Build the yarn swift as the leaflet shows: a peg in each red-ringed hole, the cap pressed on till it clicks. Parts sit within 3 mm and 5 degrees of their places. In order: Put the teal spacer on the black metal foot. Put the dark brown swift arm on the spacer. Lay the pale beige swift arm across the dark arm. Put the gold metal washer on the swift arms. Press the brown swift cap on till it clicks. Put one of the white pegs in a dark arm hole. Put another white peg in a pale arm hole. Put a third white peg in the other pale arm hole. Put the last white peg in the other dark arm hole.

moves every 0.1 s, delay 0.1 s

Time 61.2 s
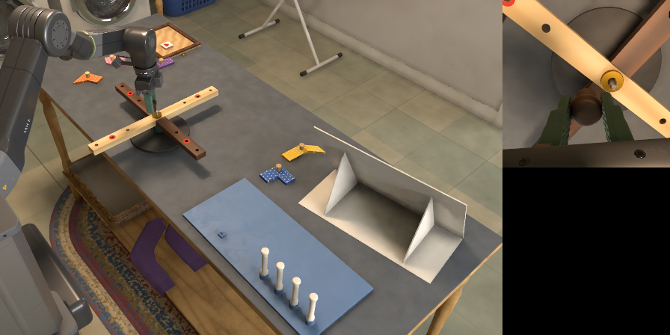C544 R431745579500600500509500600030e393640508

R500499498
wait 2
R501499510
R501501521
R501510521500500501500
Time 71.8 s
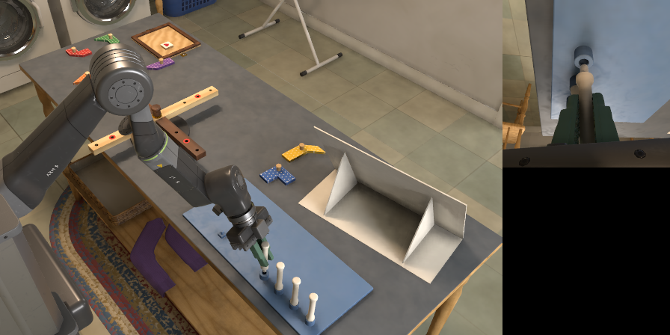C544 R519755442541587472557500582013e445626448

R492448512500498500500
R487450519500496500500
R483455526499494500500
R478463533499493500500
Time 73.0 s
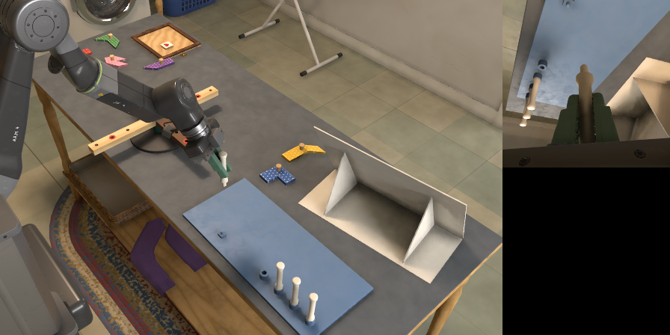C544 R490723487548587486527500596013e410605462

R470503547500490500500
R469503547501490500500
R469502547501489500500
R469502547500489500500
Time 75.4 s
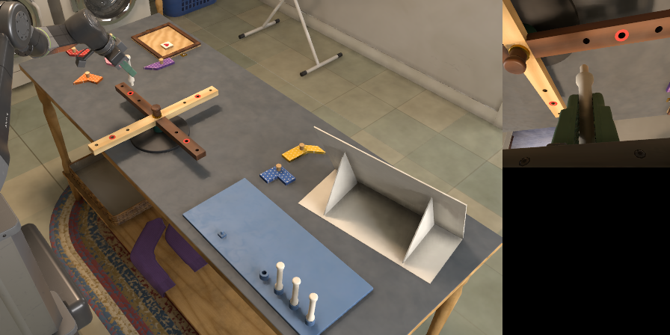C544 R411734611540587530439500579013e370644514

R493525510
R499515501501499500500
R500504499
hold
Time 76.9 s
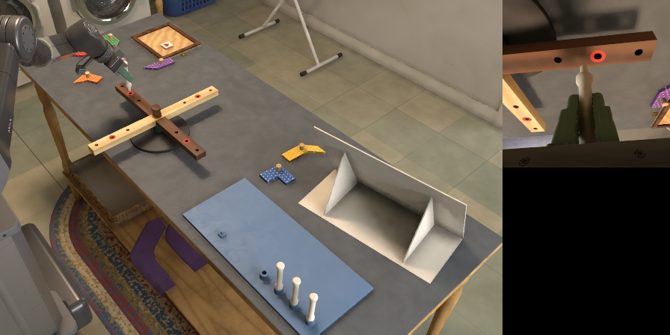C544 R408742616538587532436500577013e369649517

R496509514
R497514509
R499514502
R500512499
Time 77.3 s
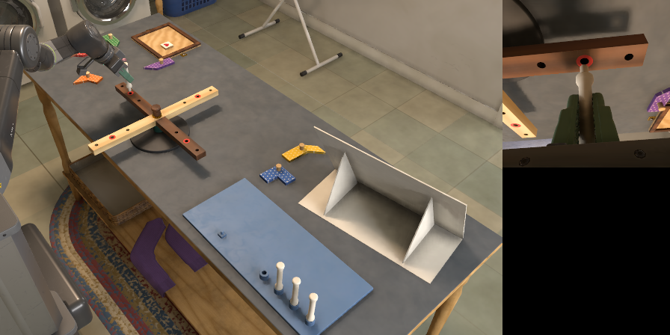C544 R407748620538587532436500577013e369657520

R500511498
R500510498
R500508499
hold
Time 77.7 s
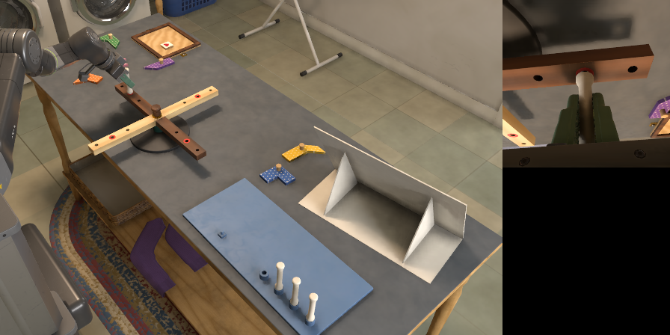C544 R407753620538587532436500577013e369660521

hold
hold
R500499498501500500525
hold
hold
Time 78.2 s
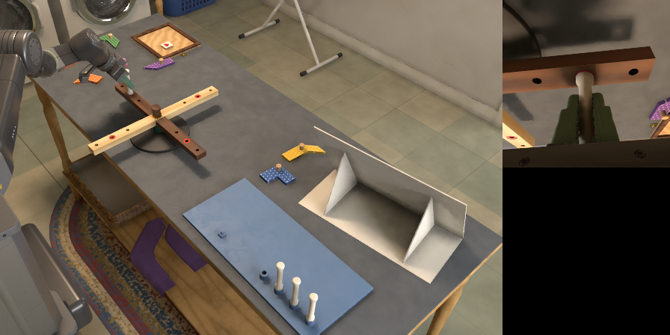C544 R407753620538586533436500577013e369660521

hold
hold
hold
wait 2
R494486494
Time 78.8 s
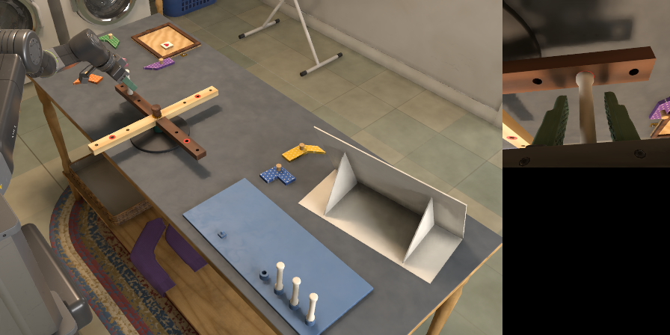C544 R407753620538586533436500577038e369660521

R489472489
R484459484
R486458479499501500500
R502470468499505500500
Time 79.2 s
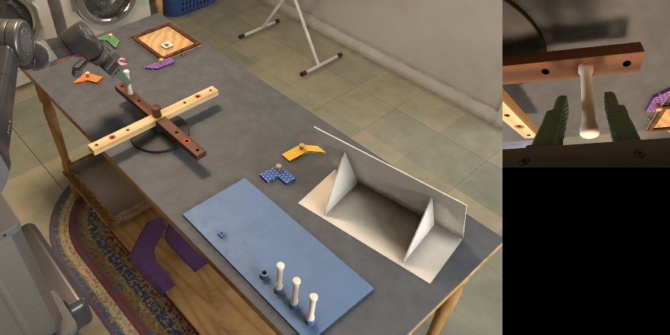C544 R402741615539586533436500577038e366645515

R520488457500508500500
R530498452500510500500
R532501452500510500500
R532503452500510500500
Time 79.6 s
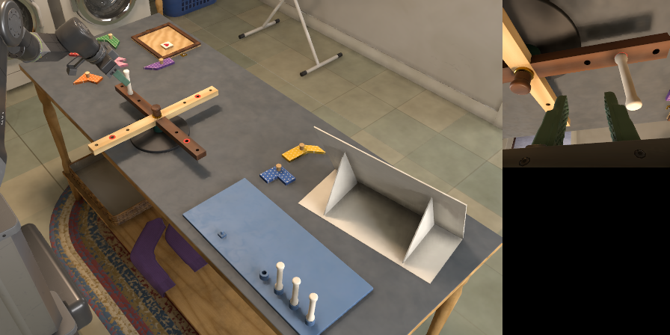C544 R411736597542586528446500584038e371632507

R532503452500510500500
R532503452500510500500
R532503453499510500500
R532503453499510500500
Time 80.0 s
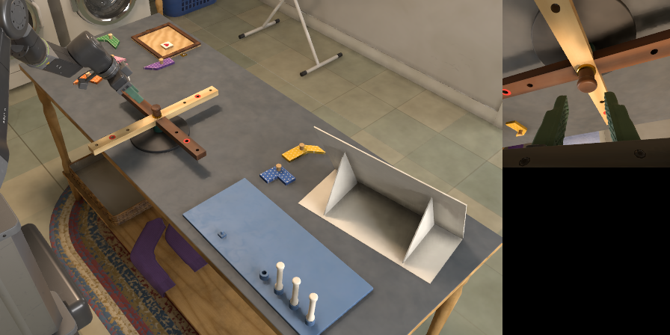C544 R425738577546586521459500591038e379624500

R532503452500510500500
R532503452500510500500
R532503452500510500500
R532503452500510500500
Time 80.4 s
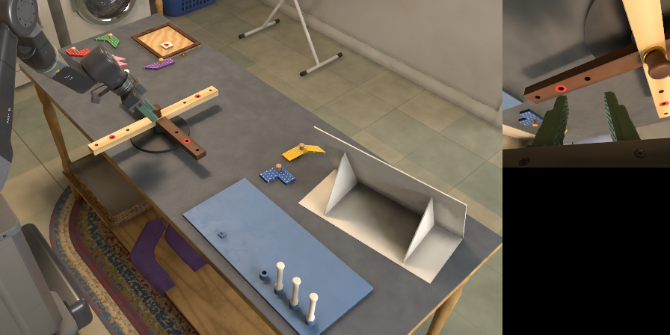C544 R441739554548587513475500597038e387619493

R531503452500510500500
R531503453500510499500
R531503453499510499500
R531503453500510500500
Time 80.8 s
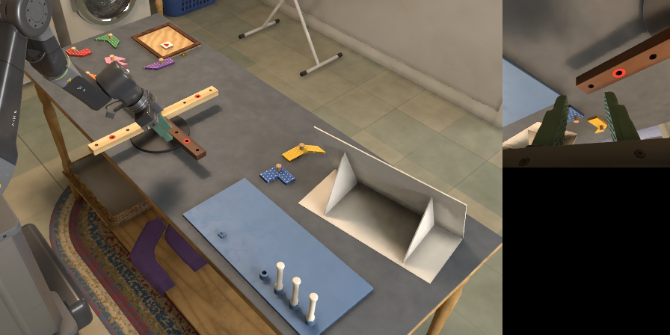C544 R453741536550586506488500599038e397616487

R531503452500510500500
R531503452500510500500
R531503453500510500500
R531503453500510500500
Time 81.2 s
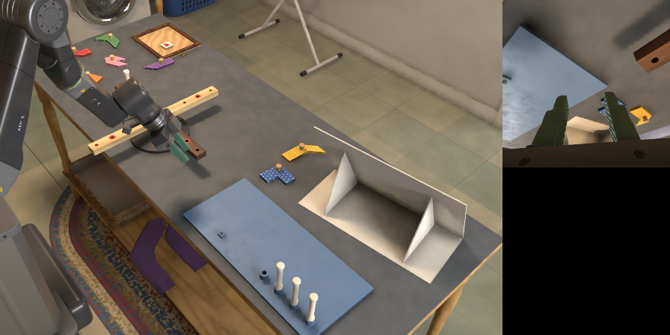C544 R467743516550587499503500600038e408614479

R531503453500510500500
R531503453499509500500
R530503453499509499500
R530504453500510499500
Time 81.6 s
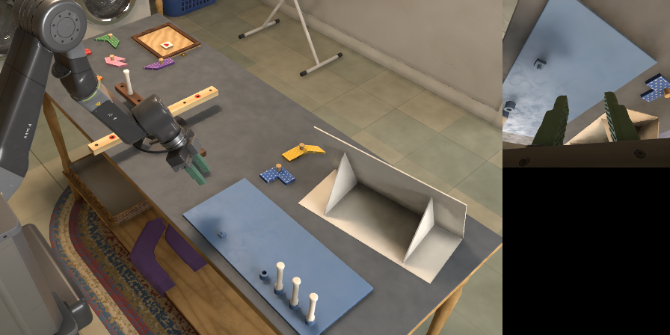C544 R481744495549587492517500599038e419615471

R530504453500510500500
R530503453500510500500
R530502453500510499500
R530502454500510499500
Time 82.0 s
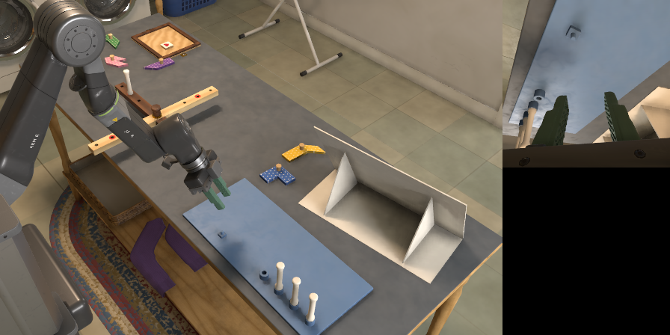C544 R495746475547587485532500595038e429616461

R530503454499510500500
R530503453499510500500
R530503454500510499500
R530503454500510499500
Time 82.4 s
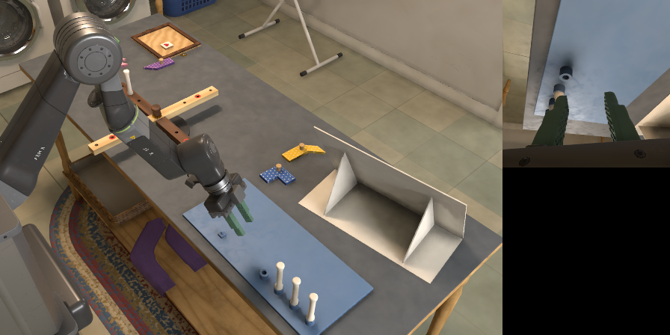C544 R509748454544587477546500589038e439620451

R528504456500509500500
R522507465500507500500
R515511476499505500500
R507507489499503499500
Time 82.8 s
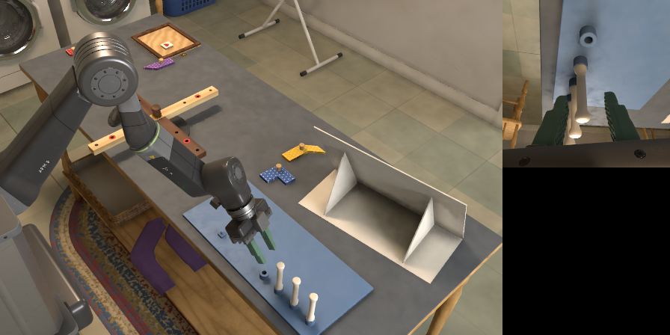C544 R521752436541587472557500582038e446625444

hold
hold
hold
hold
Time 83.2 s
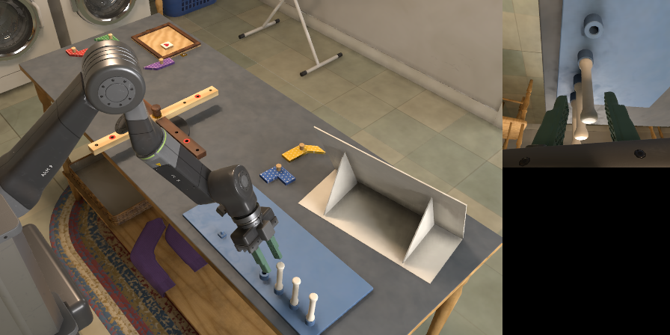C544 R522752435541587471557500582038e447626444

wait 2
R498500501
hold
R498499501
hold
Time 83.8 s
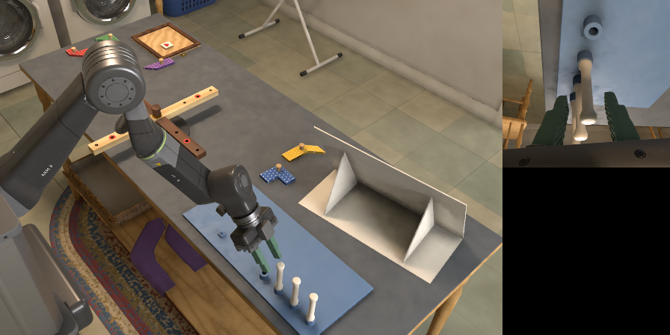C544 R521752436541587471557500582038e447626444

hold
R502507498
R506516495
R509521493
R509521492
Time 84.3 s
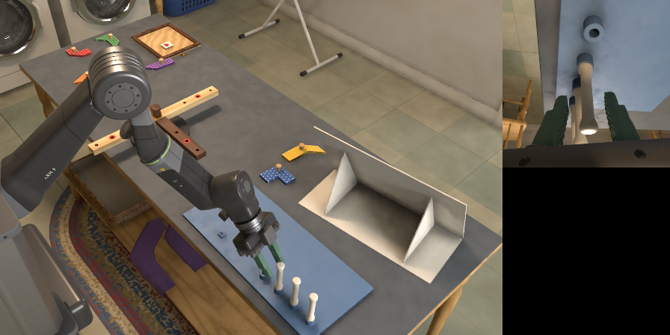C544 R524758434541587471557500582038e451631444

R508520493
R507516495
R504509497
hold
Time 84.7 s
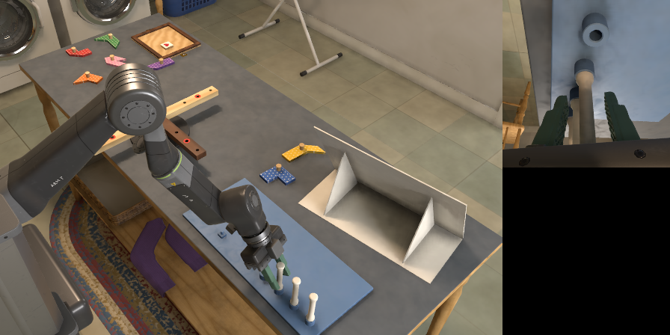C544 R528766432541587471558500582038e456637442

hold
R498499500500500500462
hold
hold
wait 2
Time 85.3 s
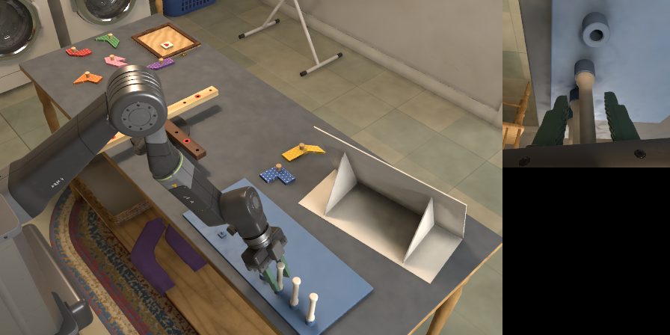C544 R528766432541587471557500582019e456637442

hold
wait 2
R499489500
R499477501
R497466502
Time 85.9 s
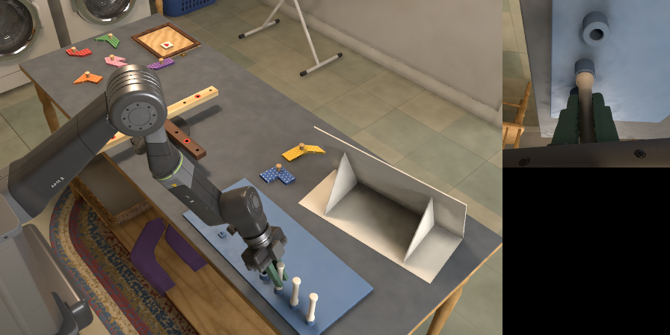C544 R528762432541587471557500582013e454634442

R496460505500499500500
R494457517500496500500
R490459529500493500500
R486471541500490500500
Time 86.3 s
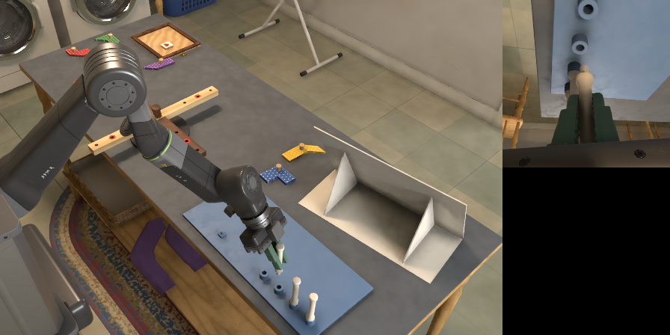C544 R526745437542587473554499584013e443622445

R483484548499488500500
R483493553499487500500
R482499554500486500500
R482501554501486500500
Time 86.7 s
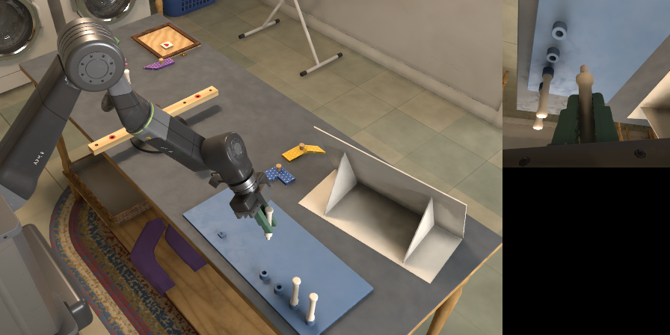C544 R519739458546586481538501593013e435618454

R481500554501486500500
R481500554500486500500
R481500554500487500500
R482501554501487500500
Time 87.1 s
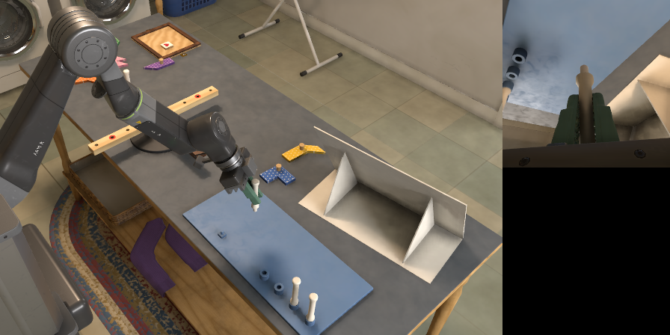C544 R511740482549586491517501598013e430618464

R482500554501486500500
R481500554500486500500
R481501554500486500500
R481501554500487500500
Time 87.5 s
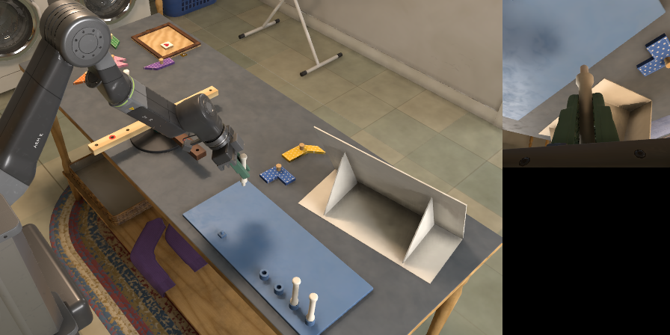C544 R504740506550586501497501600013e424621474

R481500553501487500500
R481500553501486500500
R481501554500486500500
R481500554500486500500
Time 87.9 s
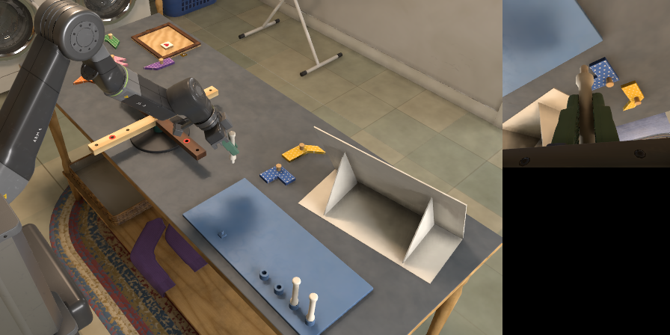C544 R496741529549586512477500597013e418624483

R481500554500486500500
R481500553500487500500
R480500553500487500500
R480500553501486500500
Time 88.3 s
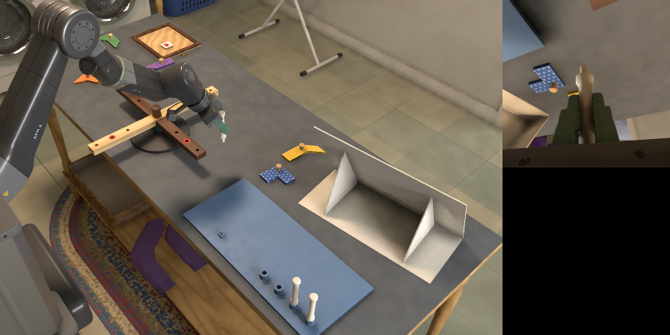C544 R488741553546587521457501591013e413630493

R481500553501486500500
R481500553500486500500
R481501553500487500500
R481500552501487500500
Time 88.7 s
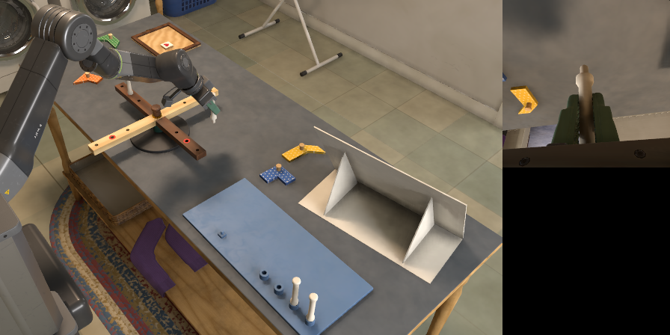C544 R479742577540587530439501580013e408639502

R480500552501486500500
R480500553500486500500
R481500551500487500500
R484499542501489500500
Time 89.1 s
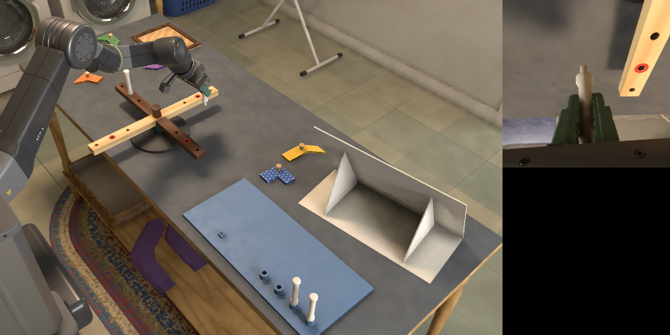C544 R471742600533587537425501566013e405652511

R488499531501491500500
R493499516
R498499504
hold
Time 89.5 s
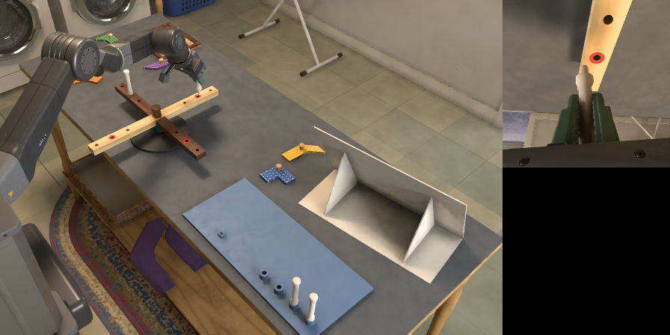C544 R466743612529587541418501558013e404660514

hold
hold
hold
R501499498
R501498497
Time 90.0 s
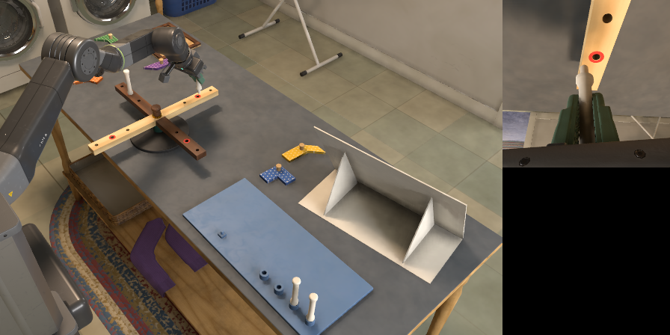C544 R467742612529587541418500558013e404660514

R501498497
hold
hold
R495503507
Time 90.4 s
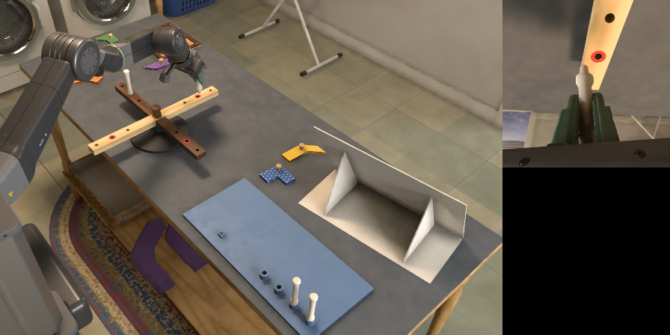C544 R467742612529587541418500558013e404659514

R491507514
R493513511
R497515504
R499513500
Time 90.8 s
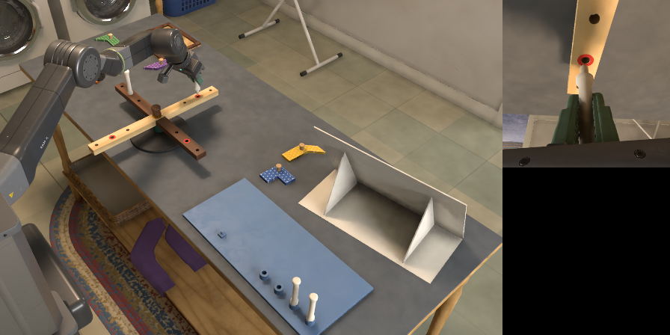C544 R465748616529587541418500558013e403667517

R499511499
R499510499
R500510499
hold
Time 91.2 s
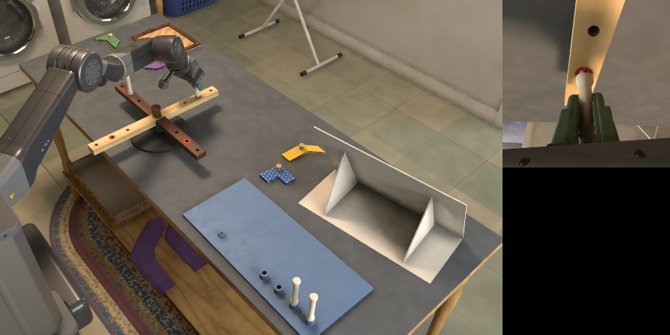C544 R465753616529587541418500558013e403670517

R500501498
hold
hold
R499499499500500500525
hold
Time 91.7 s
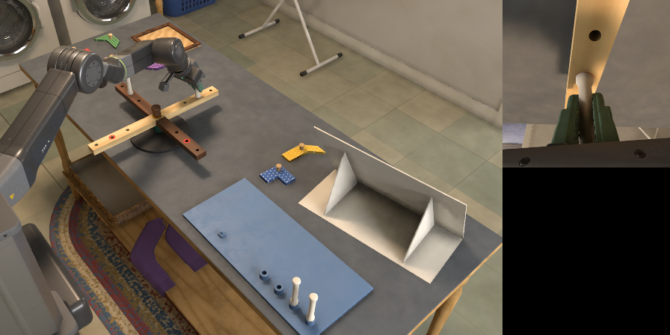C544 R465753616529587541418500558013e403671517

hold
hold
hold
hold
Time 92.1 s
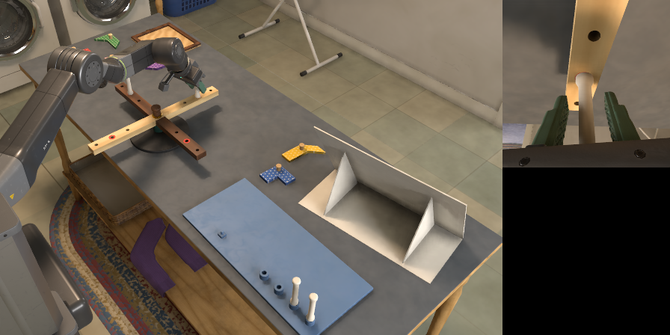C544 R465753616529587541418500558038e403671518

R496486492
R492473485
R491464475501502500500
R495466465500504500500
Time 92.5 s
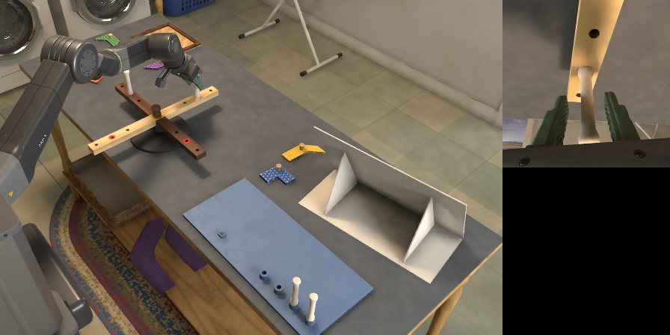C544 R462744611530586541419500559038e401656514

R506478455500508500500
R516493448500512500500
R521502446499513501500
R521502446500513500500
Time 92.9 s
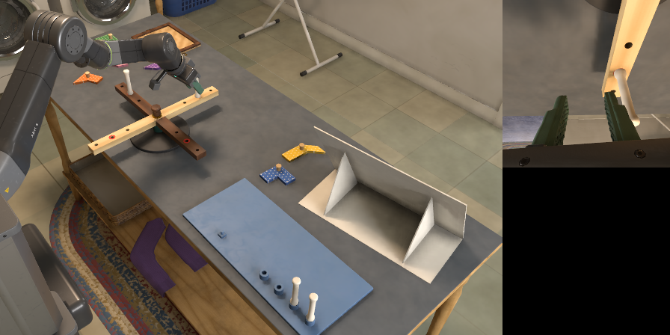C544 R467739590535586536429500570038e403639504

R521502446500513500500
R520502446500513500500
R521503446499513500500
R521503446499513500500
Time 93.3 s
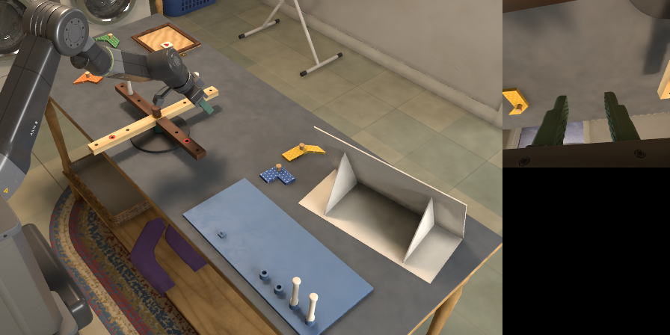C544 R477741566542586528444500583038e408631496

R521502446500513500500
R520503446500513500500
R520503446500513500500
R520503446500514500500
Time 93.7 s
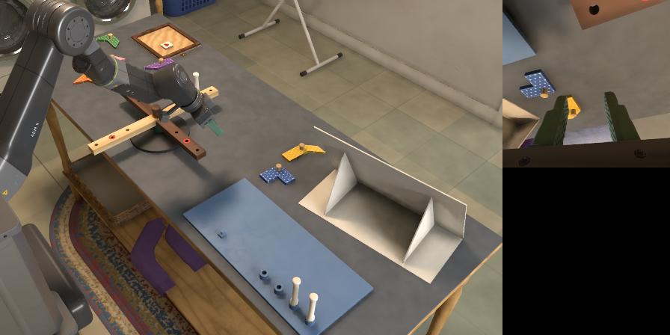C544 R486742543546587520461500592038e414625487

R520502446500514500500
R519503446499513500500
R520502447499513500500
R520502447500513499500
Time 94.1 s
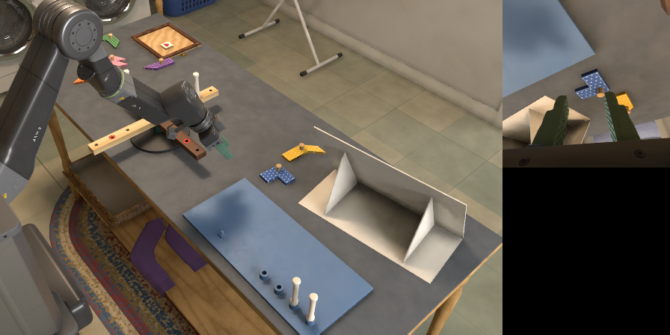C544 R495744520549587510481500598038e421622478

R519503446500513499500
R519503446500513500500
R519502447500513500500
R519502446500513500500
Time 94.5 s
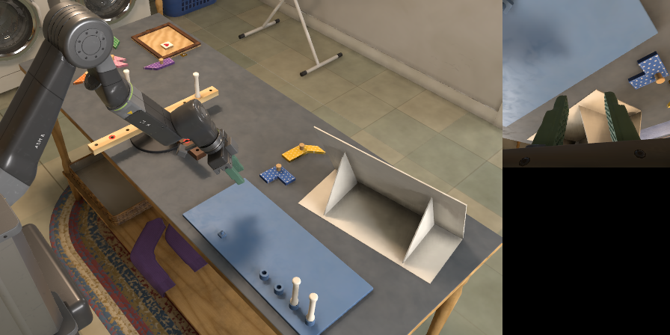C544 R504745496550587500500500600038e429621469

R519502446500513500500
R518503447499513500500
R518503447499513500500
R518503447500513500500
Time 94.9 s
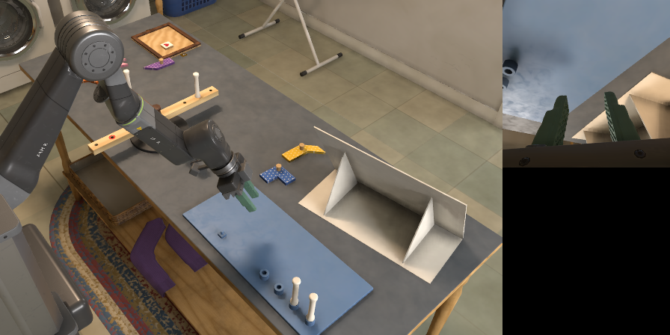C544 R513746473549587490520500598038e436621459

R518502446500513499500
R518502447499514499500
R518502447499514500500
R518503448500513500500
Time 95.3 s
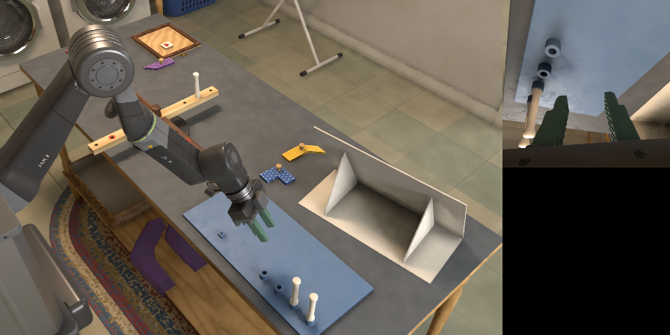C544 R522748449546587480539500592038e443623449

R518502448500513500500
R517503449500512500500
R513507460499510499500
R509510473499507499500
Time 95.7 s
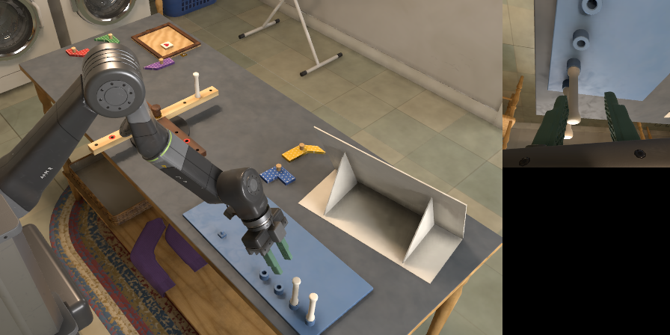C544 R529750428542587473555500584038e449627439

R504507487
R500502496500501500500
hold
hold
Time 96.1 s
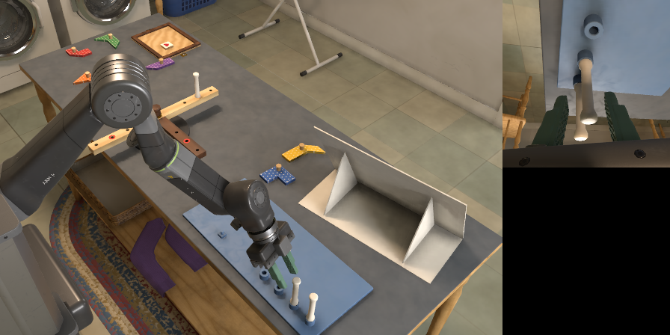C544 R530752425541587472557500582038e451629438

R499499500
hold
R498499501
hold
R498499501
hold
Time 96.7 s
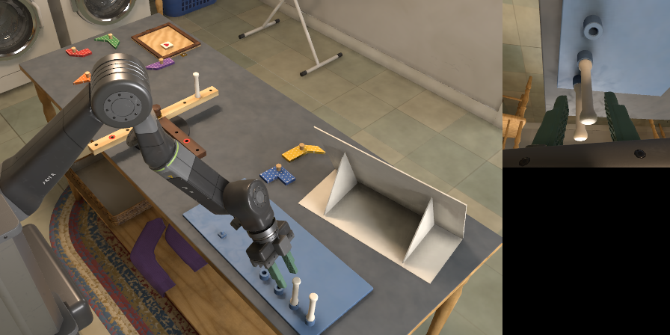C544 R530752425541587471557500582038e451629438

hold
R502507498
R506515495
R509521493
R509521493
